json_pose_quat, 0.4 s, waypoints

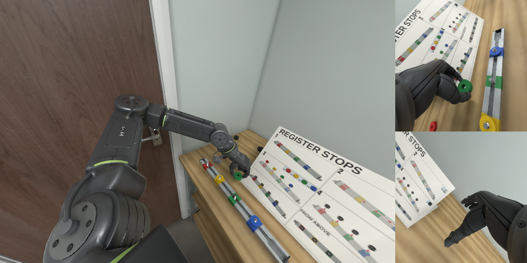R 436 -296 311, 0 0 -100, 100 0 0, 81, tips 13 -10 103, 18 89 104, 3 90 105, -11 90 102, -24 88 86. L 468 187 100, 1 0 -100, -49 87 0, 17, tips 13 -18 104, 12 -58 105, 6 -37 53, -9 -35 47, -18 -34 43. Base. Camera 115 63 549, 58 59 -57, 71 -70 0
{"right": {"position": [0.436, -0.296, 0.311], "rotation": [0.001, -0.707, -0.707, 0.001], "gripper": 0.081, "thumb": [0.013, -0.010, 0.103], "index": [0.018, 0.089, 0.104], "middle": [0.003, 0.090, 0.105], "ring": [-0.011, 0.090, 0.102], "little": [-0.024, 0.088, 0.086]}, "left": {"position": [0.468, 0.187, 0.100], "rotation": [0.005, -0.256, 0.967, 0.001], "gripper": 0.017, "thumb": [0.013, -0.018, 0.104], "index": [0.012, -0.058, 0.105], "middle": [0.006, -0.037, 0.053], "ring": [-0.009, -0.035, 0.047], "little": [-0.018, -0.034, 0.043]}, "base": [0.000, 0.000, 0.000]}

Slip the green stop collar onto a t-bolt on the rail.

{"right": {"position": [0.436, -0.296, 0.312], "rotation": [0.001, -0.707, -0.707, 0.000]}, "left": {"position": [0.433, 0.163, 0.092], "rotation": [-0.001, -0.255, 0.967, -0.001], "gripper": 0.002, "thumb": [0.013, -0.030, 0.102], "index": [0.014, -0.046, 0.102], "ring": [-0.008, -0.034, 0.048]}}
